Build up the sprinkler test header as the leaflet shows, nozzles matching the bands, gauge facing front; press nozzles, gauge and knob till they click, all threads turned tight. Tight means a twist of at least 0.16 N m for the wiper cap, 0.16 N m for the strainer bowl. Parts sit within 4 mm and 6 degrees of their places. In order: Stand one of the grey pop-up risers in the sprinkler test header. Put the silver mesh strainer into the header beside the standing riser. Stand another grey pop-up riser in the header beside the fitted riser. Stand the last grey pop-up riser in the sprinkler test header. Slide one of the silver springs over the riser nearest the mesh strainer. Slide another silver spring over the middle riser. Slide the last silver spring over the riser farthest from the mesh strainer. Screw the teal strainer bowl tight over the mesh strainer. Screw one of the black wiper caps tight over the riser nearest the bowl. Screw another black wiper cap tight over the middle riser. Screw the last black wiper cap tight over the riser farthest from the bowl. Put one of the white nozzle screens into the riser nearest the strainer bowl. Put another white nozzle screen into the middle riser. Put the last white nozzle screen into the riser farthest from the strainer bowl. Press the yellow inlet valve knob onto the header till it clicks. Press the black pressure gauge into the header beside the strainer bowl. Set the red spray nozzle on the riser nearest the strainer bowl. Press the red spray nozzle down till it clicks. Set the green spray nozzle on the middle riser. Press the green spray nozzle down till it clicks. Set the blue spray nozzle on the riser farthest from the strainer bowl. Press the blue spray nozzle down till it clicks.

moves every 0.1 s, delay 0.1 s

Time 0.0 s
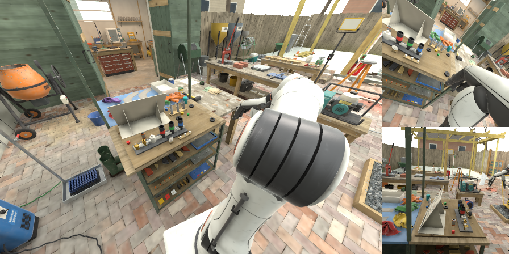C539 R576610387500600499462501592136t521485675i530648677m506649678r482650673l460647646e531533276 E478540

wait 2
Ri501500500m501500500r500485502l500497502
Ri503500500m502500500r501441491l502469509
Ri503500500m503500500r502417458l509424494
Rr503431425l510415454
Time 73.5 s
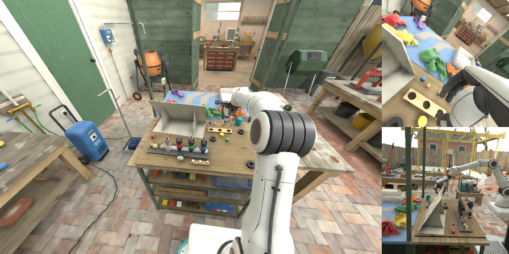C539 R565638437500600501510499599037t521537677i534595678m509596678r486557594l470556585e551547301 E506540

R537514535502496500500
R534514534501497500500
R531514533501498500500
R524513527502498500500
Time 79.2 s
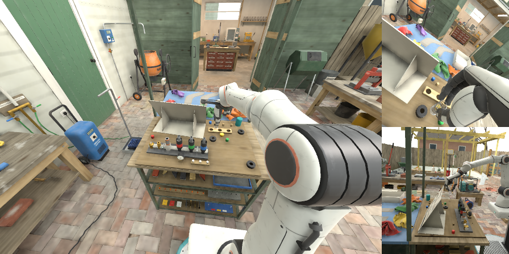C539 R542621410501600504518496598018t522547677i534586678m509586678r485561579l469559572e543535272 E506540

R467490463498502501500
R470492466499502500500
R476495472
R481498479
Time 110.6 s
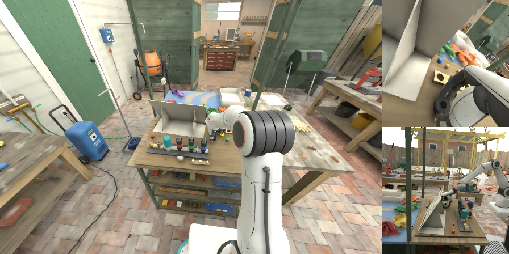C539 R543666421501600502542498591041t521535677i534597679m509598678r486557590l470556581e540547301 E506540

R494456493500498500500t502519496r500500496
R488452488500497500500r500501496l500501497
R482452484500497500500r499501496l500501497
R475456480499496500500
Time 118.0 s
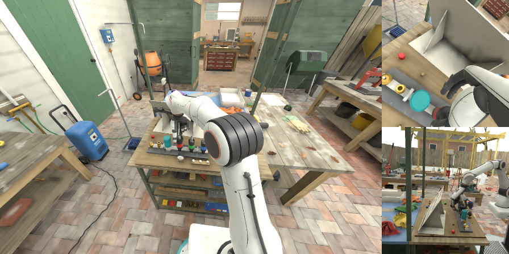C539 R478647400496594466512534593066t526519677i534606678m509606678r486557594l469555584e524548298 E506540

R504499520t498512499
R511499517t494511499
R516499513t492508499
R521500507t490504499
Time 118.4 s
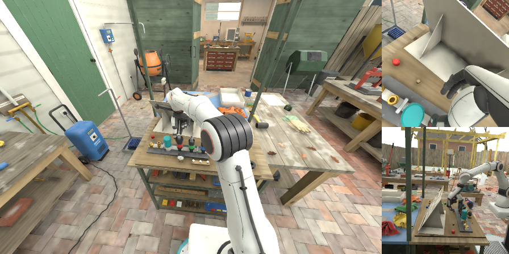C539 R480647408496594466513535593054t530531676i534606678m509606678r486557594l469555584e523552304 E506540

R523501501t488499500
R521501493t491495500
R517500487t494492501
R512499482t496490501
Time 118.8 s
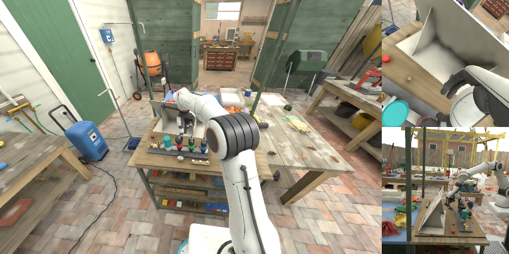C539 R488647408496594466512535593048t519537675i534606678m509606678r486557594l469555584e526551304 E506540

R506499480t499489501
R499499479t502489501
R493499480t504490501
R487499484t507492502
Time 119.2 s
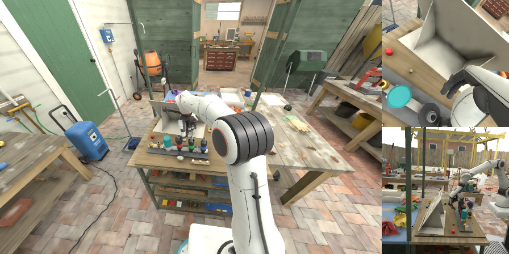C539 R490648400496594466512534593058t513527676i534606678m509606678r486557594l469555584e528546297 E506540

R482499489t509496501
R480499497t509500501
R481498503t508504500
R483498509t507508500
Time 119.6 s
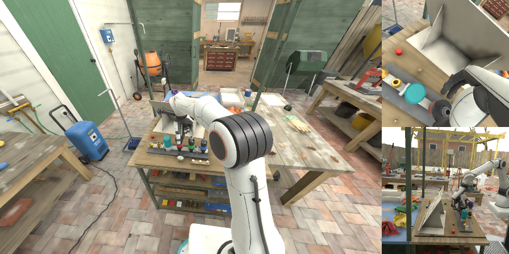C539 R482648397496594466512534593068t520517677i534606678m509606678r486557594l469555584e526546296 E506540

R488498514t504510500
R492499519t502511499
R498499521t498511499
R505499520500496500500t496510499
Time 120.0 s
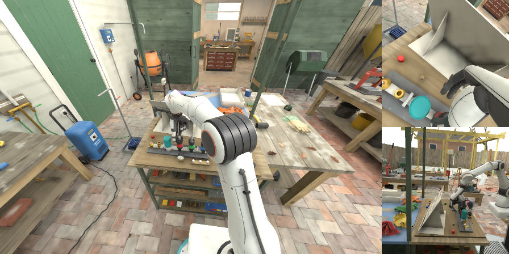C539 R477648403496594466512534593061t528524677i534606678m509606678r486557594l469555584e523550301 E506540

R511498518501492501500t495507499
R516499512501491501500t493504499
R520499506501491500500t492501499
R519499497501491500500t492497500
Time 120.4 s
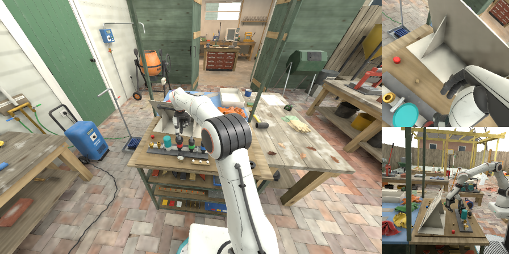C539 R482648410500594465502535594051t524534676i534606678m509606678r486557594l469555584e523554306 E506540

R518498490502491501500t495495501
R515496482507491501500t498493501
R511494476513491501500t499492501
R505491470516491502500t501494501
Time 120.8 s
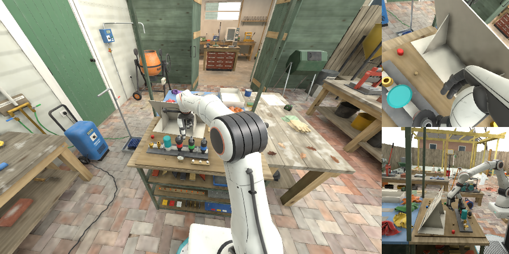C539 R489648406504596472489528595055t518530676i534606678m509606678r486557594l469555584e527548300 E506540

R498492468516492503500t502495501
R488492471516492503500t502499500
R480493476515492503500t502501500
R485495486509495502500
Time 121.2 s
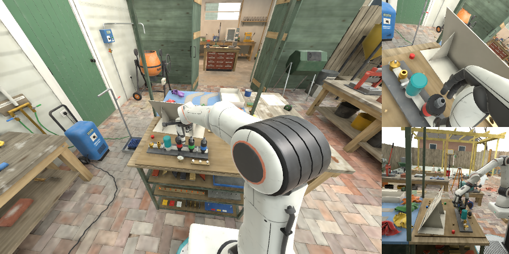C539 R485645395501600497476503597060t520525677i534606678m509606678r486557594l469555584e533537280 E506540

R495498495t501501500
R501500500499500501500
R501500500
hold
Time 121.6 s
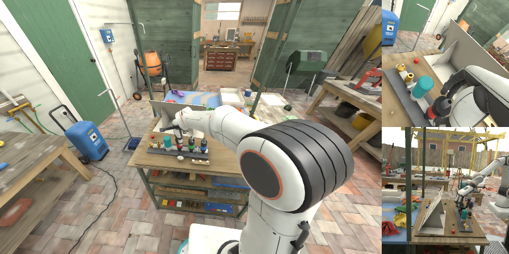C539 R483644393500600502473498596059t521526677i534606678m509606678r486557594l470555584e534536275 E506540

Rt500503500i500496500m500498500
Rt500505500i500494500m500496500
Rt500505500i500494500
Rt500505500i500494500m500496501
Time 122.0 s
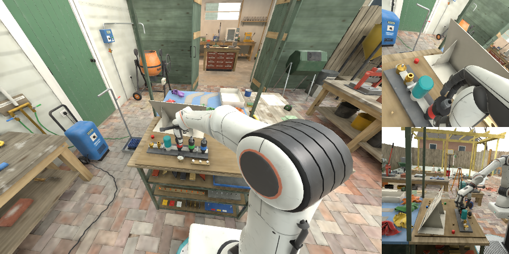C539 R483644393500600502473498596051t521530677i534602678m509604678r486557594l470555584e534536275 E506540

Rt500505500i500494500m500496501
Rt500499500i500494500m500495500
Ri500499500m500494500
Rm500494499
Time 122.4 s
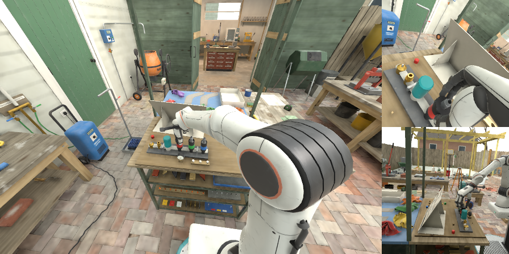C539 R483644393500600502473498596045t521531677i534597679m509598678r486557594l470555584e534536275 E506540

R500499499m500494500
R500499499499501500500t501508499i499494499m500497499r500501499
R501499498499506500500t501515497i499491498m500495497r500500496l501501496
R501500498500511500500t501520496i499489497m500492496
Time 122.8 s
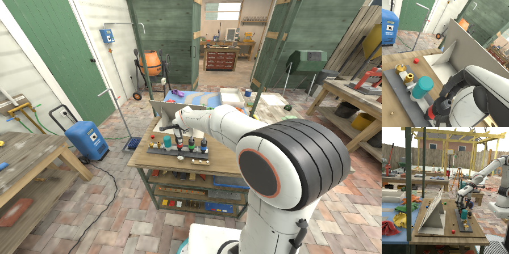C539 R482644393500600501475499597043t521531677i534595678m509595678r486557593l470555584e534536276 E506540

R501499498500515500500r500500496l501501496
R501499499500517500500t502518496m500491497r500500496l501501497
R501499499500518500500t503518496r499500496l501501497
R501499499500518499500r499501496l500501497
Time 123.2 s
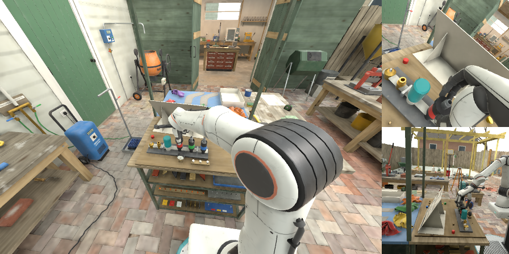C539 R482644393499600501498499600041t520533676i534595678m509596678r486557588l470557579e533536276 E506540

R501499499500518499500i498490498r500501496l500501497
R501498499501518499500
R501498499500518500500t503518496r500501496l500501497
R501499499500518500500
